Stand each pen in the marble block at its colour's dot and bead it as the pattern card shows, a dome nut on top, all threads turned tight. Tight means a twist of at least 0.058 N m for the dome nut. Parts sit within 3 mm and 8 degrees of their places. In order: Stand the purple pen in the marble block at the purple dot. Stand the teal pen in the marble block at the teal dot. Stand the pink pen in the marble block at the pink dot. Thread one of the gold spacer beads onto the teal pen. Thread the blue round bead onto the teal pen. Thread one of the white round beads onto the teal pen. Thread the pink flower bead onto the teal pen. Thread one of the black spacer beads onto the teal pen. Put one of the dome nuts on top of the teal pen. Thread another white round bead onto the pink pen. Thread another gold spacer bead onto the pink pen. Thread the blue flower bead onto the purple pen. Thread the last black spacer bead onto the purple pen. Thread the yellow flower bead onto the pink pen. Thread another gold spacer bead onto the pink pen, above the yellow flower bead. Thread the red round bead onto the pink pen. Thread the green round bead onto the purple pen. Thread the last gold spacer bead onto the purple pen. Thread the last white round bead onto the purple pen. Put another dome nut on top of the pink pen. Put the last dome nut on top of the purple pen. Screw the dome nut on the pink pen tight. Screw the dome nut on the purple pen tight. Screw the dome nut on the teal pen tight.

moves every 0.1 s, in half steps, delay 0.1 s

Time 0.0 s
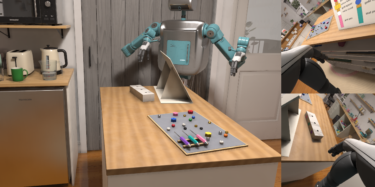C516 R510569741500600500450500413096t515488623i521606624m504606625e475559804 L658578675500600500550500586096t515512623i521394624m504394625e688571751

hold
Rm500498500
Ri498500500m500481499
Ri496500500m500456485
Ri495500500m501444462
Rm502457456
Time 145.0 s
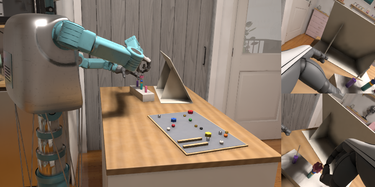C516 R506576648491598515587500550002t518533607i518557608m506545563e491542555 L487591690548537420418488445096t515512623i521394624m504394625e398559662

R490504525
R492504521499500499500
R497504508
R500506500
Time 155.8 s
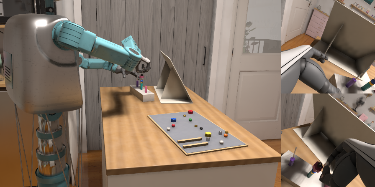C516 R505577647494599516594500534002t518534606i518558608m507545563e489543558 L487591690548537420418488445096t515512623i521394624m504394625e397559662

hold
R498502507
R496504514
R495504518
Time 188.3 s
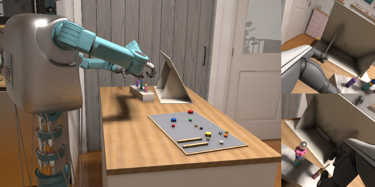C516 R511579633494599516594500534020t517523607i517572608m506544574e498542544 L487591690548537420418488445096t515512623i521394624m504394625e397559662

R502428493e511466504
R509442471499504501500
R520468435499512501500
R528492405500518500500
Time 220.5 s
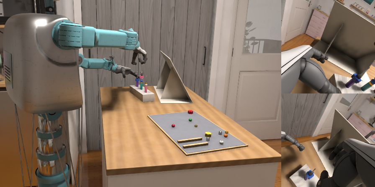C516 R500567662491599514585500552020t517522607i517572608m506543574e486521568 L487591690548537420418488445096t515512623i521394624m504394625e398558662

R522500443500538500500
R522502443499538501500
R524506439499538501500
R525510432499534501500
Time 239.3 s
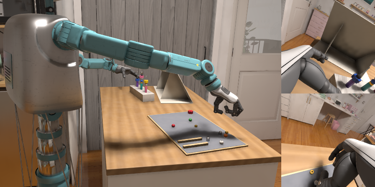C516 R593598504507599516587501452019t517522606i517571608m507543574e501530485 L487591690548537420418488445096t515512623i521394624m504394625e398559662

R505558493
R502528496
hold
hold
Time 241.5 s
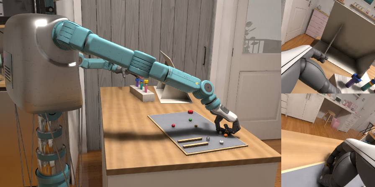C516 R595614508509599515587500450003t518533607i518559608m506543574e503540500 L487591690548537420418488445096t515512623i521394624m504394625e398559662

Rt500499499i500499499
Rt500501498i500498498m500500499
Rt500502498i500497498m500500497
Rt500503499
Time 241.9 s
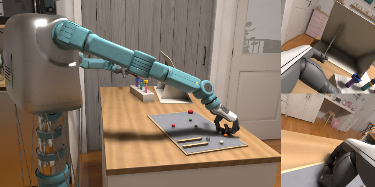C516 R595614508509599515587500450002t518533606i519557607m506543574e503540500 L487591690548537420418488445096t515512623i521394624m504394625e398559662

Rt500504499m500500497
Ri501496498m500500497
Rm500500497
Rm500500497
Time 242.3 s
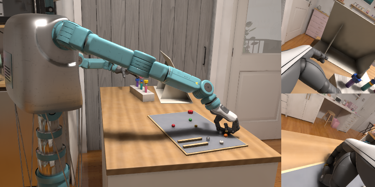C516 R595613508509598515587500450002t518533606i518557608m507543570e503539500 L487591690548537420418488445096t515512623i521394624m504394625e398559662

R500500500
R500492500m500500497
R500480500
R500456500m500500497
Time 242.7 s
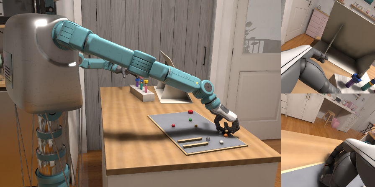C516 R595612508509599515587500450002t518534606i519557608m507543566e503538498 L487591690548537420418488445096t515512623i521394624m504394625e398559662

R498434504500496500500
R495412507500492500500
R495396510501488501500m500501499
R494390511501486501500
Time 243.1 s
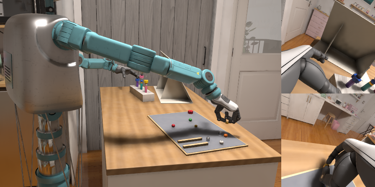C516 R595597509509599515588499453002t518533607i519557608m507543564e502529488 L487591690548537420418488445096t515512623i521394624m504394625e398559662

R492388512501486501500m500501499e492450464
R492388512500486500500t501503498m500501499
R492388512500486500500
R494390511501486501500
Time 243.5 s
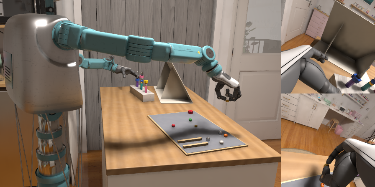C516 R593573512507598516593499463002t518533607i519557608m507545563e500520481 L487591690548537420418488445096t515512623i521394624m504394625e398559662

R494390511501486501500
R493390514500486500500
R490390516500484500500t499501499i500498499m500500501
R481402530499482501500m500499503
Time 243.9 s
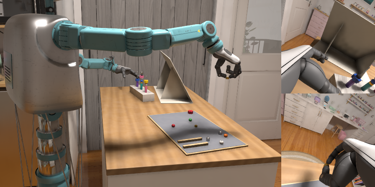C516 R592549514505598517596499473003t519533607i519557608m507545563e500514481 L487591690548537420418488445096t515512623i521394624m504394625e398559662

R469418549499478501500m500499504e502470506
R456450574500476500500t500501499e499480499
R446480587501474501500
R442498594501474501500
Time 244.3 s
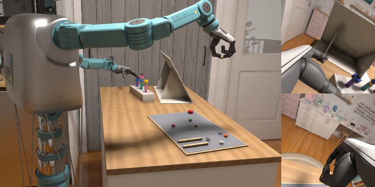C516 R584535526502599517599499489002t518534606i518557608m507544566e500510481 L487591690548537420418488445096t515512623i521394624m504394625e398559662

R440502596501474501500
R439502594500474500500i501497499
R440500596500474500500t500502498i501496498
R440500596501472501500m500500499
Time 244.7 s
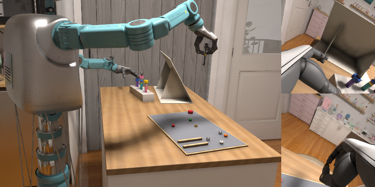C516 R570535546499599517600499508002t518534606i519557608m507544567e501511483 L487591690548537420418488445096t515512623i521394624m504394625e398559662

R440500596501472501500t500501499i500497499e511494525
R440500593501474501500i500498499
R439500594501474501500m500500501
R440500596500474500500
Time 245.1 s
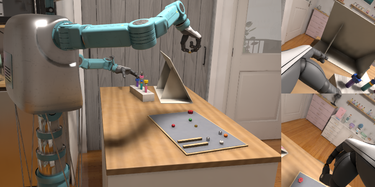C516 R557535566495598517596500527002t518534606i518557608m507544566e504510490 L487591690548537420418488445096t515512623i521394624m504394625e398560662

R440500596500474500500
R440500596500474500500
R442500594501474501500e512492556
R442500594501474501500
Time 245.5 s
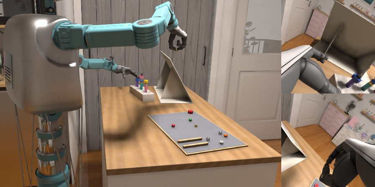C516 R544535586492599515589500545002t518534606i518557608m507544567e507510502 L487591690548537420418488445096t515512623i521394624m504394625e398559662

R439500594500474500500
R439502594500474500500
R440500596500474500500
R442504594500472500500
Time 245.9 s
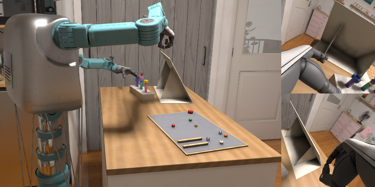C516 R531535606489599513579500562002t518534606i518557608m507544567e508509517 L487591690548537420418488445096t515512623i521394624m504394625e398559662

R443514590500472500500e495500573
R451546575501476501500e495514555
R464576556501480501500
R476598537503482500500
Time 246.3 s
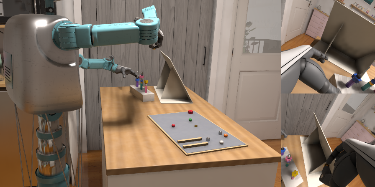C516 R519541624486599510566501576002t518534606i518557608m507544567e507512529 L487591690548537420418488445096t515512623i521394624m504394625e398559662

R486606523501482499500i501497498
R487610519500484500500
R489608521500486500500m500500501e492550509
R489592518501488499500e492540509
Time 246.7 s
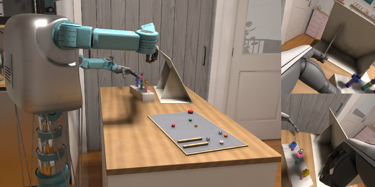C516 R515564629485598509556501583002t518534606i519557608m507544567e506524532 L487591690548537420418488445096t515512623i521394624m504394625e398559662

R492572512501490499500
R497540505
R499514501
hold
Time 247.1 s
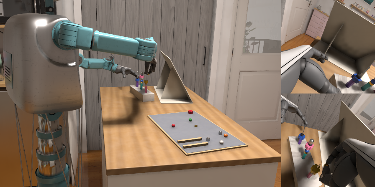C516 R514577632485599509551500586002t518534606i519557608m507544568e505529533 L487591690548537420418488445096t515512623i521394624m504394625e398559662

hold
hold
hold
R490500509500498500500
R481500517
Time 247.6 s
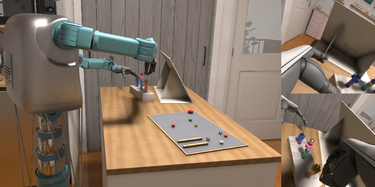C516 R513577632485598509550500586002t518534606i519557608m507544568e505529534 L487591690548537420418488445096t515512623i521394624m504394625e398559662

R485502513
R496504504499500501500
R500506500
R500508500
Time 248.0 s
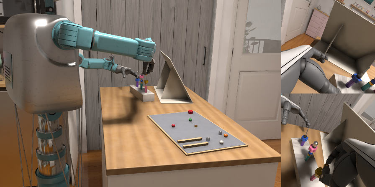C516 R511577634484598508550501587002t518534606i519557608m507544568e504529536 L487591690548537420418488445096t515512623i521394624m504394625e398559662

R500508500
R500506500
R500504500
hold
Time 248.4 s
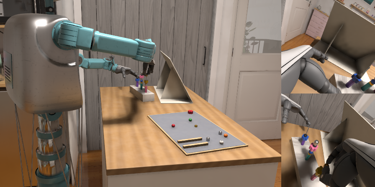C516 R511579634484598508550501587002t518534606i519557608m507544568e504530536 L487591690548537420418488445096t515512623i521394624m504394625e398559662

hold
hold
R500512500
R500524500
R500526500
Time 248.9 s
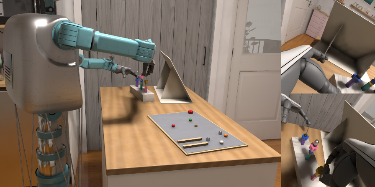C516 R511581634484598508550501587002t518534606i519557608m507544568e504531536 L487591690548537420418488445096t515512623i521394624m504394625e398559662

R500522500
hold
hold
R500500500
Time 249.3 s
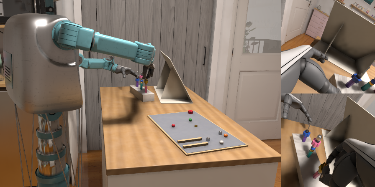C516 R511584634484598508550501587002t518534606i519557608m507544568e504533536 L487591690548537420418488445096t515512623i521394624m504394625e398559662

hold
Rt500500499i500498499
Rt500500499i500499500
Rt500499500i500501500
Rt500499500i500502500
Rt500498501i500503500
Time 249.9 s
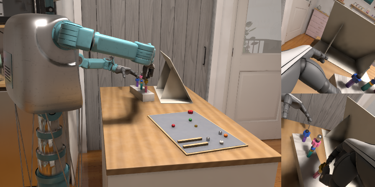C516 R511584634484598508550501587003t518533606i519558608m507544568e504533536 L487591690548537420418488445096t515512623i521394624m504394625e398559662

Rt500494502i499508500m500500503
Rt500496500m500500504
Rt499497500m500500505
Rt499500499
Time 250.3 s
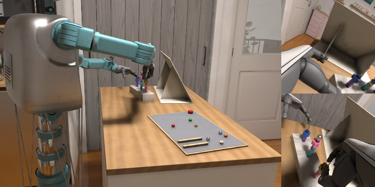C516 R511584634484598508550501587011t518528607i518565608m507544571e504533536 L487591690548537420418488445096t515512623i521394624m504394625e398559662

Rm500500502
R500496500m500500501
R500478500
R500460500m500500501
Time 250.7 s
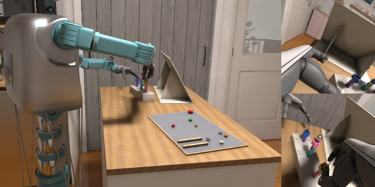C516 R511584634484598508550501587012t517528606i518566608m507544573e504532535 L487591690548537420418488445096t515512623i521394624m504394625e398559662

R500448500
R500442500
R500440500e506466498
R500438500e506464500
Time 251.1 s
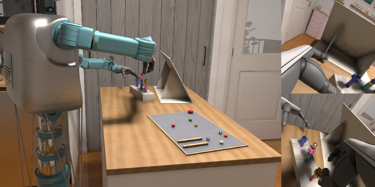C516 R511572634485598508550501587012t517528606i518566608m507544574e505526535 L487591690548537420418488445096t515512623i521394624m504394625e398559662

R500446500e504470502
R500460500e501480501
R500478500e500488500
hold
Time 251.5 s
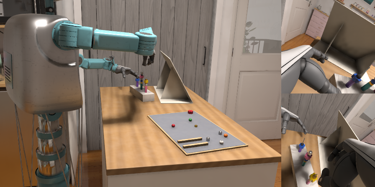C516 R511562634484598508550501587012t517528606i518566608m507544574e506522536 L487591690548537420418488445096t515512623i521394624m504394625e398559662

hold
hold
hold
R497500500501500501500
R493502501503500503500e499518496
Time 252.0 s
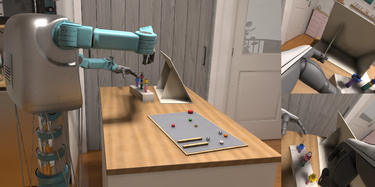C516 R511562634484598508550501587012t517528606i518566608m507544574e506522536 L487591690548537420418488445096t515512623i521394624m504394625e398558662

R489506502504500504500e497528497
R486508502507500505500e496536496
R483506499507500505500e495542494
R485508495508502506500e492552491
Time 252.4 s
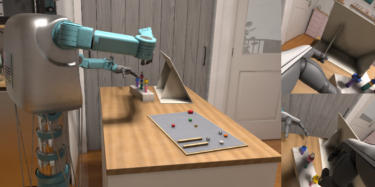C516 R508563634481597512550499587012t517528606i518566608m507544574e505529535 L487591690548537420418488445096t515512623i521394624m504394625e398559662

R489508491511506509500e488562487
R498508486511510509500e484568482
R507508478512514508500e479574479
R519510467512520508500e473578473
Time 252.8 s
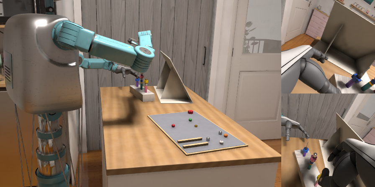C516 R507564631476595522556495583012t517528606i518566608m507544574e502543531 L487591690548537420418488445096t515512623i521394624m504394625e398559662

R533516452511526509500e468578467
R546522438511532509500e460578461
R556528421508538509500e453578456
R563536402504542507500e449574452
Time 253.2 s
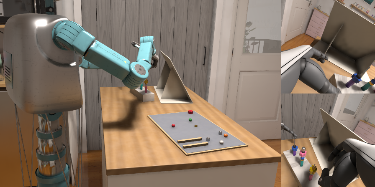C516 R517568619476591535574494567012t517528606i518566608m507544574e493560523 L487591690548537420418488445096t515512623i521394624m504394625e398559662

R568544384500546506500e445568447
R569550367495550507500e441560445
R565554350491554505500e437554444
R555556336488554505500e436546442
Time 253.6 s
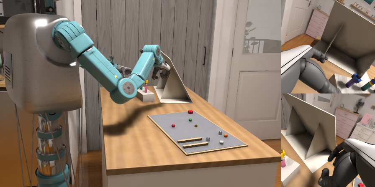C516 R532578591486590540593498536012t517528606i518566608m507544574e481573510 L487591690548537420418488445096t515512623i521394624m504394625e398559662

R543554328486554505500e437538441
R531548326481552503500e440530444
R518540330480548502500e442522447
R507532339480546502500e446514451
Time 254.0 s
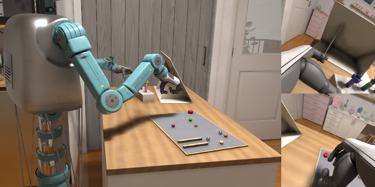C516 R540589554498594533600503499012t517528606i518566608m507544574e468580498 L487591690548537420418488445096t515512623i521394624m504394625e398559662

R499524354480540502500e452508457
R492516373482534500500e460506464
R488510396484528500500e468504470
R489506421487522501500e476500476
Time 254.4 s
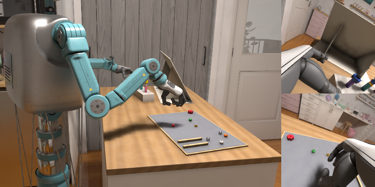C516 R539593525505598521596501472012t517528606i518566608m507544574e458581489 L487591690548537420418488445096t515512623i521394624m504394625e398559662

R493502447490514501500e484498485
R496502471494508500500
hold
hold
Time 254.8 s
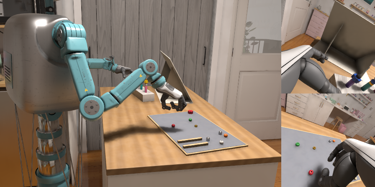C516 R538593517506598517594500465012t517528606i518566608m507544574e456581487 L487591690548537420418488445096t515512623i521394624m504394625e398559662

hold
R500500500
R500508500
R500532500
R500554500
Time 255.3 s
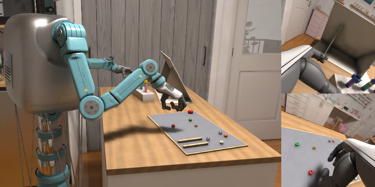C516 R538594518506598516594500466012t517528606i518566608m507544574e454582487 L487591690548537420418488445096t515512623i521394624m504394625e398559662

R500558500
R499548501
R499526501500500500500
hold
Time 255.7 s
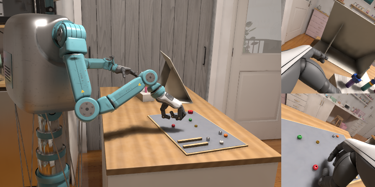C516 R538605518506598516594500466012t517528606i518566608m507544574e450583488 L487591690548537420418488445096t515512623i521394624m504394625e398559662

hold
R506514513t500499500i499501500
R511526525
R510530523
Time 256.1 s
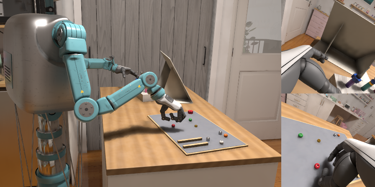C516 R539608519506598516594500466012t517528606i517566608m507544574e451584490 L487591690548537420418488445096t515512623i521394624m504394625e398559662

R505528512t500499500
R501526504
R500522500
hold
